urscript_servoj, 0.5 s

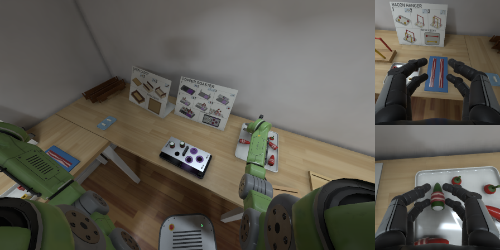R joints 26 2 42 57 156 72 -104, 630 -484 54, 55 -34 -76, -52 -85 0, 22, tips 19 -20 146, 18 18 146, -18 23 147, -18 -23 147. L joints 51 -12 77 66 140 93 -107, 414 681 314, 35 74 -58, 91 -43 0, 40, tips 18 28 147, 18 -28 147, -18 -28 147, -18 28 147. Torso joints 758. Base. Camera 111 -4 741, 65 -3 -76, -5 -100 0
servoj([0.4569, 0.0402, 0.7356, 0.9979, 2.7214, 1.2639, -1.8217]) # right
rq_move(211) # right
set_thumb([0.019, -0.020, 0.146]) # right
set_index([0.018, 0.018, 0.146]) # right
set_middle([-0.018, 0.023, 0.147]) # right
set_ring([-0.018, -0.023, 0.147]) # right
servoj([0.8840, -0.2058, 1.3501, 1.1568, 2.4494, 1.6273, -1.8685]) # left
rq_move(175) # left
set_thumb([0.018, 0.028, 0.147]) # left
set_index([0.018, -0.028, 0.147]) # left
set_middle([-0.018, -0.028, 0.147]) # left
set_ring([-0.018, 0.028, 0.147]) # left
set_torso([0.758])
set_base([0.000, 0.000, 0.0000])

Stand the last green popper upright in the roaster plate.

servoj([0.4569, 0.0309, 0.8445, 1.0390, 2.6624, 1.4410, -1.8954]) # right
rq_move(199) # right
set_thumb([0.019, -0.022, 0.147]) # right
set_index([0.018, 0.022, 0.147]) # right
set_middle([-0.018, 0.021, 0.147]) # right
set_ring([-0.018, -0.022, 0.147]) # right
rq_move(174) # left
set_base([0.000, 0.000, 0.0002])
